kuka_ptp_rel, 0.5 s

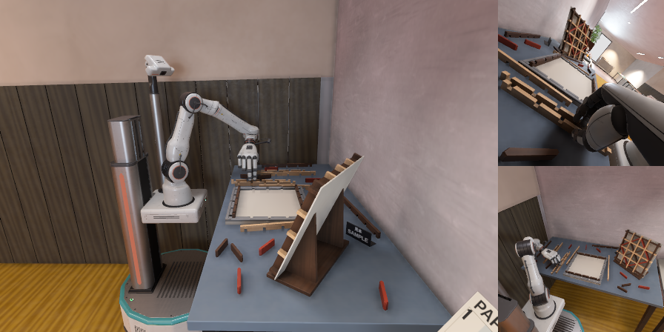R joints -36 13 111 -75 114 102, 460 91 39, -1 -24 -97, -5 -97 24, 13, tips 21 49 177, 34 83 178, 9 84 178, -14 57 94, -30 55 85. Torso joints 350. Base. Camera 504 -1375 554, -4 96 -29, 100 3 -3

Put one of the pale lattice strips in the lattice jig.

PTP_REL {A1 -0.01, A2 0.68, A3 0.40, A4 0.68, A5 -1.24, A6 1.30}
GRIP(10.8)
SET_thumb({thumb_x -0.1, thumb_y 2.5, thumb_z 0.0})
SET_index({index_x 0.0, index_y -2.0, index_z 0.0})
SET_middle({middle_x 0.0, middle_y -1.4, middle_z 0.0})
